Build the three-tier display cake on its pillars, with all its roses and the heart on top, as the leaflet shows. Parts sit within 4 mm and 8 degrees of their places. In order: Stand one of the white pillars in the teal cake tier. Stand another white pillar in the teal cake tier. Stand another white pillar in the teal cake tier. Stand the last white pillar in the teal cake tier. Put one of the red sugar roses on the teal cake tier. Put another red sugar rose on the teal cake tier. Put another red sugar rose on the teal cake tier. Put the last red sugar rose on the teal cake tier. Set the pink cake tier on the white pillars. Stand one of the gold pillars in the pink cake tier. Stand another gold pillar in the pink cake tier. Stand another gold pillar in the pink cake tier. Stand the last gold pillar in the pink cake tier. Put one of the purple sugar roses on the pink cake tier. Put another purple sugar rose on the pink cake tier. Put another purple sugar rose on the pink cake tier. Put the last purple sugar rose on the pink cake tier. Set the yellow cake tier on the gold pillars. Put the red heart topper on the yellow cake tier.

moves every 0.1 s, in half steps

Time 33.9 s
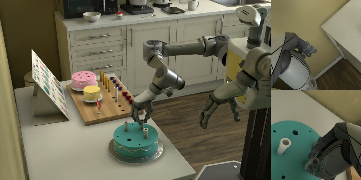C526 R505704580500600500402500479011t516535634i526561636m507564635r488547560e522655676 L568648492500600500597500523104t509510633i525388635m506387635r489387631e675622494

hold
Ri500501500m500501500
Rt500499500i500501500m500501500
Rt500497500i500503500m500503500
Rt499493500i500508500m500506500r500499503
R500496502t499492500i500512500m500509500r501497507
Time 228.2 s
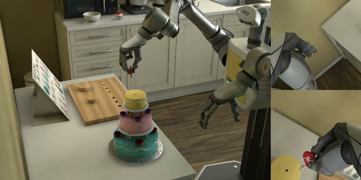C526 R495639574500600500402500478000t517543634i526560635m507558635r489547560e551586667 L568648492500600500597500523104t509510633i525388635m506387635r489387631e675622494

R532504461498504500500t501512496
R516512483t501512496
R506510497t501512496
Rt501512496
Rt501512496
R502498502t501512496
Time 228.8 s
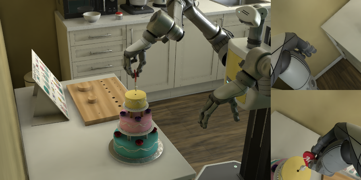C526 R498641570500600500402500480000t517543634i526560635m507558635r489547560e552587662 L568648493500600500597500523104t509510633i525388635m506387635r489387631e675622494

R502500502t501512496
R504504502500492504500t501512496
R504510504499486508500t501512496
R504514504499488506500t501512496
R504518504500492502500t501512496
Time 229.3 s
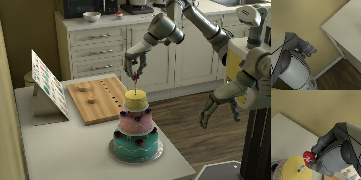C526 R498643570497600499404497473000t517543634i526560635m507558635r489547560e551587665 L568648493500600500597500523104t509510633i525388635m506387635r489387631e675622494

R502520502t501512496e496504496
R502520502t501512496
R504518502t501512496
R502518504t501512496
Rt501512496
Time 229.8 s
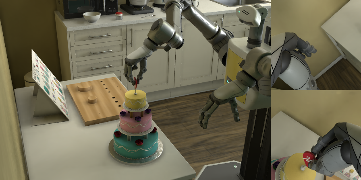C526 R498649570497600499404497471000t517543634i526560635m507558635r489547560e550587665 L568648492500600500597500523104t509510633i525388635m506387635r489387631e675622494

Rt501512496
Rt501512496
Rt501512496
R502498502t500509497i499496498m499495498
R502500502t500503499i500498499m500498499
R502502502t500499500i500501500m500501500
hold
R502500504i500501500m500501500
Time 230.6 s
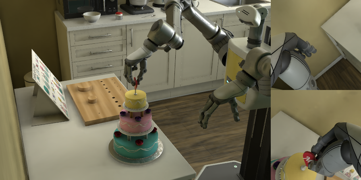C526 R498650570497600499404497471003t517541634i526561635m507559636r489547560e550588665 L568648492500600500597500523104t509510633i525388635m506387635r489387631e675621494

Rt500499500i500501500m500501500
Rt500497500i500503500m500503500
Rt499493499i500506500m500507499r500499503
R502494502t499491500i500509500m500510500r500499506
R502480502t498489500i500511500m500511500r500499506
R504464502t498489500i500511500m499511500r500499506
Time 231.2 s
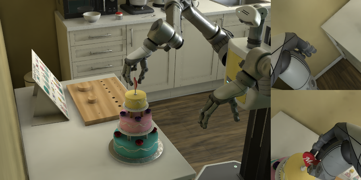C526 R498649570497600499404497471020t516533634i526570635m507569635r489546565e550587665 L568648492500600500597500523104t509510633i525388635m506387635r489387631e675622494

R505450507t498489500i500511500m499510500r500498505
R509442513i500507500m500507500
R523448536i500502500r500499502e519472528
R540460562
R553474581
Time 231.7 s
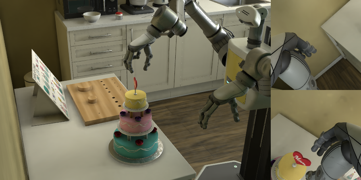C526 R502637575496600499404496471044t514521634i526582635m507581635r489543571e555581673 L568649492500600500597500523104t509510633i525388635m506387635r489387631e675622494

R556488588
R556498588
R554498584e525476577
R549500575
R542500562
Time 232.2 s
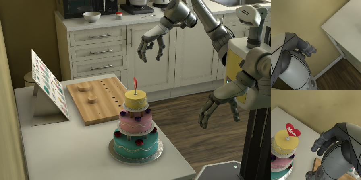C526 R517635599496600499404496471044t514520634i526581635m507581635r489543571e561573696 L568648493500600500597500523104t509510633i525388635m506387635r489387631e675622494

R532500547
R519500530
R509500515502500500500
hold
hold
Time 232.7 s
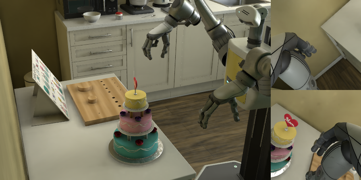C526 R522635606496600499404496471044t514520634i526581635m507581635r489543571e563573703 L568648492500600500597500523104t509510633i525388635m506387635r489387631e675622494

hold
hold
hold
R502498504
hold
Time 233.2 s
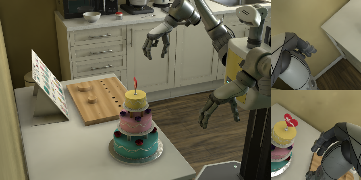C526 R522635606496600500404496471044t514520634i526581635m507581635r489543571e563573703 L568648493500600500597500523104t509510633i525388635m506387635r489387631e675622494

hold
hold
hold
hold
hold
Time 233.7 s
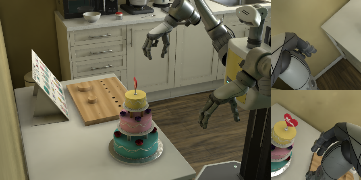C526 R522635606496600500404496471044t514520634i526581635m507581635r489543571e563573703 L568648492500600500597500523104t509510633i525388635m506387635r489387631e675622494

done
